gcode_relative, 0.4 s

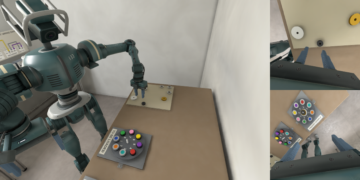R 476 -271 1165, 0 0 -100, -18 -98 0, 110. L 326 352 951, 0 -1 -100, 99 11 0, 45. Base. Camera 866 -233 1542, -58 59 -56, 75 66 -9

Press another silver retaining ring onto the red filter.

T2 G91 G1 X-44.1 Y84.3 Z-2.1
